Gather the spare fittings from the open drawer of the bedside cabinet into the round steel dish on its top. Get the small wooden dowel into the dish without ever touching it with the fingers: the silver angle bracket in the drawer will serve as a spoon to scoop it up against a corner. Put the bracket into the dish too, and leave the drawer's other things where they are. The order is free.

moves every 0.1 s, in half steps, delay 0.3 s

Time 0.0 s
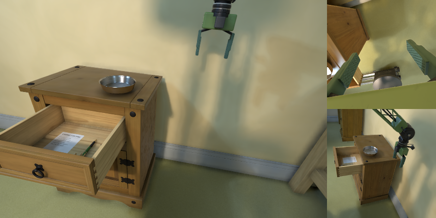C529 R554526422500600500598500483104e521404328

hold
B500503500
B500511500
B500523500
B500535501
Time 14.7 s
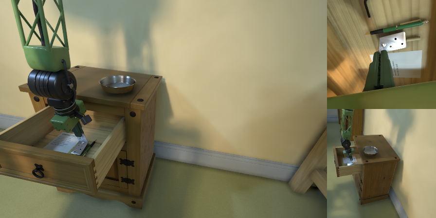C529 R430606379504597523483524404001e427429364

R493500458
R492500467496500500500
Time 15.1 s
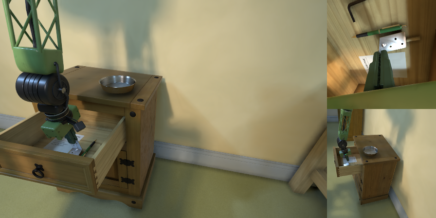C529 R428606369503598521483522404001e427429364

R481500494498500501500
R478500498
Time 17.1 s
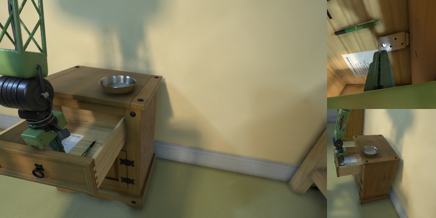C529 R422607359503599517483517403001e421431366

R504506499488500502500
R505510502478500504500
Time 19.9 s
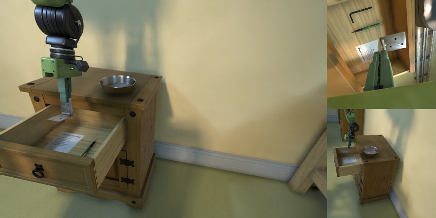C529 R430563371497598478483478404001e426396339

R551470584
R552482587502500499500
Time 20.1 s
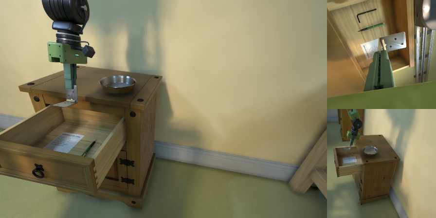C529 R433555377496597478483478404001e427392335

R553492589
R553494589
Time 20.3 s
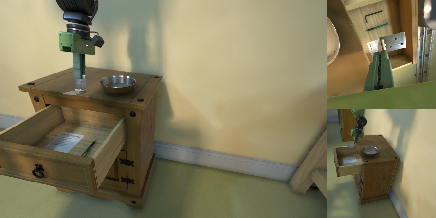C529 R438549385496597478483477404001e429392335

R553498589
R550498588502500499500
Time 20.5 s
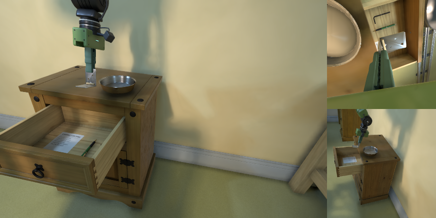C529 R444547395496597478483478404001e432395337

R546498577
R538498562
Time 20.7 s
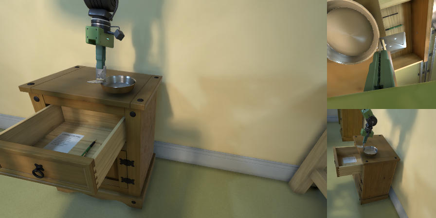C529 R448546402496598478483478404001e435400341

R525498544
R514500527
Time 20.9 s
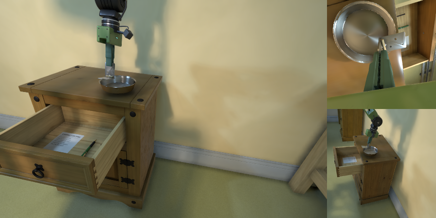C529 R455546414496598478483478404001e438405345

R507498512
hold
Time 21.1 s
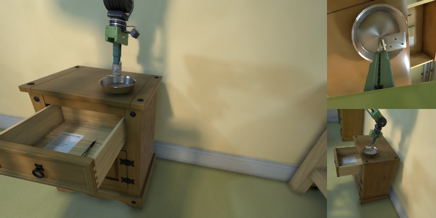C529 R459545421496598479483478404001e441410348

hold
hold
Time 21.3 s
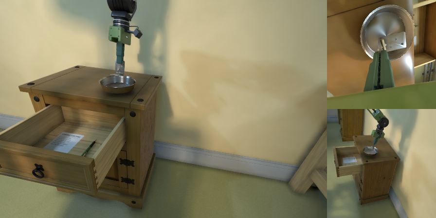C529 R461545425496598479483478404001e442412350

R500510500502500499500
R501524502
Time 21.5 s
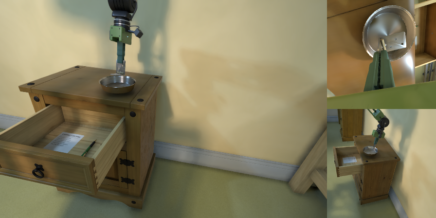C529 R461545425496598479483479404001e442412350

R501538502504500499500
R501546504506500500500
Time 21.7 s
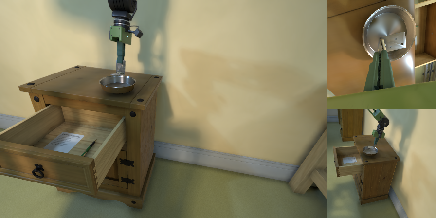C529 R461546425496598479483479404001e442412350

R501534502514500497500
R501518497520500497500
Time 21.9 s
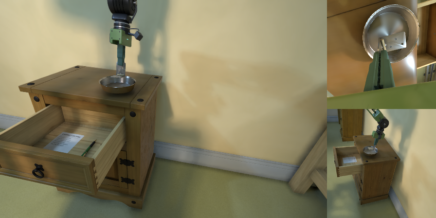C529 R461549425497598480483480404001e442413351

R500502494526500495500
R500498494526500495500
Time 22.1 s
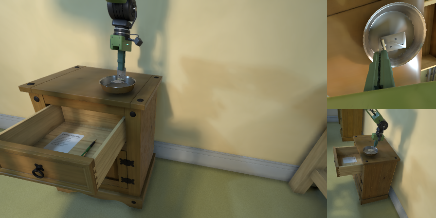C529 R461554426497599483483483403001e442415352

R497494493526500496500
R499492492526500496500
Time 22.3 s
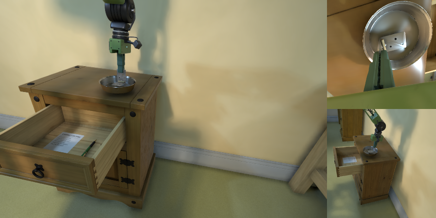C529 R461555425499600492483492402001e442413351

R500494494520500497500
R499498496512500498500
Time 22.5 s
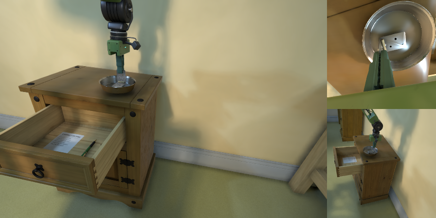C529 R461555425501600502483502402001e442409347

R501506502496500500500
R502512506482500503500
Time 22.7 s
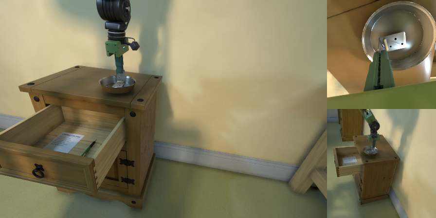C529 R461554424502599511483512402001e441405344

R501514508478500504500
R500510506482500504500
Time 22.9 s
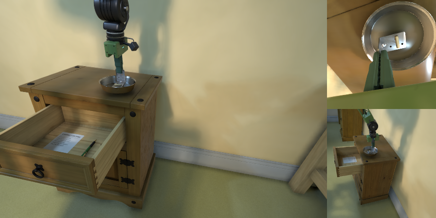C529 R461554423502599514483514403001e441403343

hold
hold
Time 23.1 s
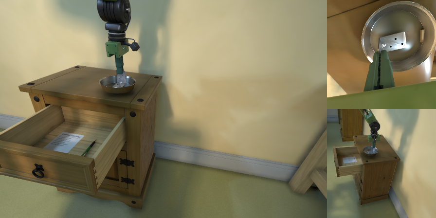C529 R461556424501600506483506402001e441406345

hold
hold
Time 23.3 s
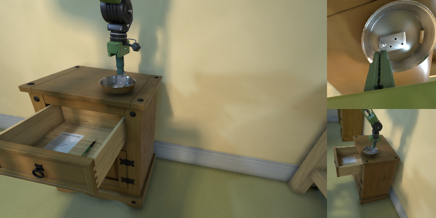C529 R461557425500600500483500401001e442409347

R500500500500500500540
R500498500500500500540
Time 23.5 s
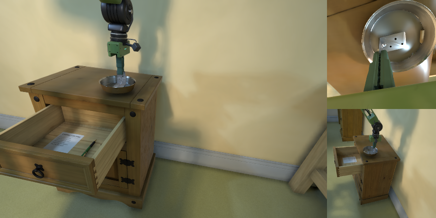C529 R461557425500600500483500402001e442409348

R500498500500500500540
R500494500500500500540
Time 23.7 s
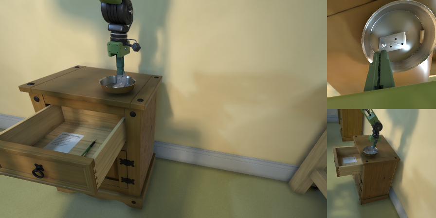C529 R461557425500600500483500401001e442409348

R500482500500500500540
R500468500500500500540
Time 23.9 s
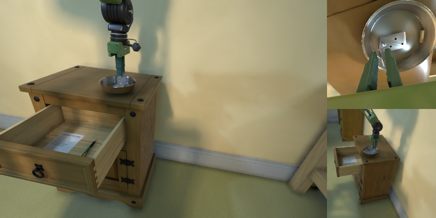C529 R461557425500600500483500401023e442409348

R500446500500500500540
R500428500500500500531
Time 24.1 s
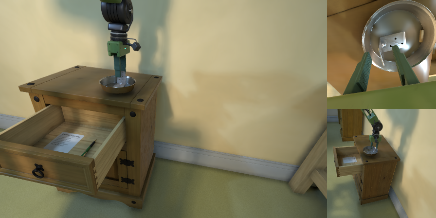C529 R461556425500600500483500401051e442409348

R499412498
R500414500
